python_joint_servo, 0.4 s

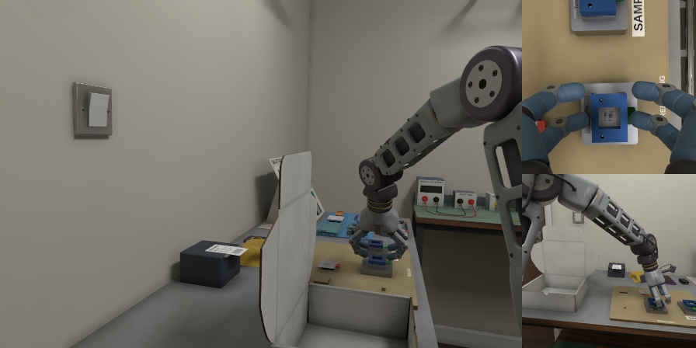R joints 58 14 106 -20 41 135, 575 -515 50, -1 -40 -91, -100 0 1, 46, tips 18 -31 131, 18 31 130, -18 31 130, -18 -31 130. Torso joints 156. Camera 556 549 360, 31 -95 -10, -95 -31 2
arm.servo_j([1.009, 0.252, 1.854, -0.346, 0.711, 2.360])
arm.gripper.move(0.046)
arm.move_thumb(0.018, -0.031, 0.131)
arm.move_index(0.018, 0.031, 0.130)
arm.move_middle(-0.018, 0.031, 0.130)
arm.move_ring(-0.018, -0.031, 0.130)
torso.move(0.156)

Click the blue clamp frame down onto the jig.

arm.servo_j([1.008, 0.222, 1.810, -0.320, 0.781, 2.326])
arm.gripper.move(0.055)
arm.move_thumb(0.018, -0.037, 0.138)
arm.move_index(0.018, 0.037, 0.137)
arm.move_middle(-0.018, 0.037, 0.137)
arm.move_ring(-0.018, -0.037, 0.137)
